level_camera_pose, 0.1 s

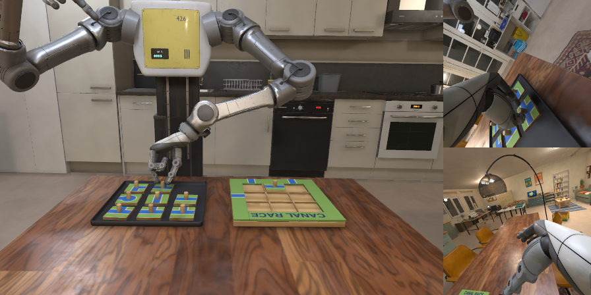R -322 -142 725, 76 62 -18, -14 -13 -98, 104, tips 9 -10 133, 25 112 135, 7 113 135, -11 113 131. L -172 313 819, -10 93 -36, 99 6 -12, 8, tips 16 -33 134, 17 -67 135, 7 -48 80, -11 -43 71. Camera 351, 0 25 97, 100 -1 0
R419464431576562482486487402104t500500500i500500500m500500500r500500500 L457578455490593464599506488008t500500500i500500500m500500500r500500500

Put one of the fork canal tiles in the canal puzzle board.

L457580455490593464599506488004t500497500i500504500r500499500
